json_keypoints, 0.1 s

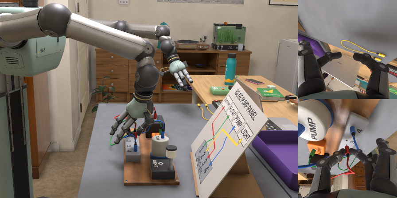R 595 -216 94, -23 24 -94, -71 -70 -1, 5, tips 0 -12 144, 23 78 145, 0 11 146, -23 78 145. L 670 337 126, 49 -28 -83, -21 88 -43, 26, tips 0 23 129, 23 -96 135, 0 -21 131, -23 -101 131. Base. Camera 953 -1317 551, -26 92 -28, 96 28 3
{"right": {"points": [623.1, -244.7, 207.0, 604.3, -206.7, 94.1, 586.2, -224.6, 93.9], "thumb": [0.0, -12.3, 143.5], "index": [23.0, 78.1, 145.2], "middle": [0.0, 10.8, 146.4], "ring": [-23.0, 77.8, 144.7]}, "left": {"points": [611.6, 371.2, 225.6, 665.2, 357.8, 116.7, 675.0, 317.0, 136.3], "thumb": [0.0, 22.9, 129.2], "index": [23.0, -95.7, 135.1], "middle": [0.0, -21.0, 130.9], "ring": [-23.0, -100.8, 130.9]}, "base": [0.0, 0.0, 0.000]}

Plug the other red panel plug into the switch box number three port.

{"right": {"points": [623.1, -245.1, 207.0, 602.4, -208.9, 94.1, 588.2, -223.0, 93.9], "thumb": [0.0, 16.1, 126.8], "index": [23.0, 78.0, 145.2], "middle": [0.0, -33.8, 112.7], "ring": [-23.0, 77.9, 144.7]}, "left": {"points": [621.0, 381.8, 219.5, 670.2, 378.5, 107.6, 687.6, 339.4, 126.2], "thumb": [0.0, 22.8, 129.2], "index": [23.0, -99.6, 131.5], "middle": [0.0, -21.1, 130.3], "ring": [-23.0, -103.1, 128.6]}, "base": [0.1, 0.0, 0.000]}
